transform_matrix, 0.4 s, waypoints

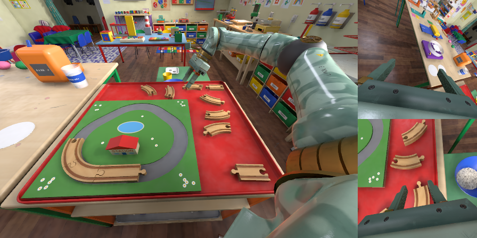R 678 -437 782, 25 48 -84, 89 -45 0, 53. L 398 466 1025, 82 27 -50, 46 -83 32, 110. Base. Head -40 45. Camera 288 -53 1066, 54 -46 -70, -65 -76 0
right matrix: 0.379 0.892 0.246 0.678 0.752 -0.452 0.480 -0.437 0.540 0.003 -0.842 0.782; gripper: 0.053
left matrix: 0.326 0.465 0.823 0.398 0.492 -0.827 0.272 0.466 0.807 0.316 -0.498 1.025; gripper: 0.110
base: 0.000 0.000 0.000
head: -0.706 0.779

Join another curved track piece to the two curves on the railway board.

right matrix: 0.572 0.729 0.376 0.652 0.612 -0.685 0.395 -0.478 0.545 0.004 -0.838 0.792
left matrix: 0.326 0.464 0.823 0.398 0.492 -0.827 0.272 0.466 0.807 0.316 -0.498 1.025
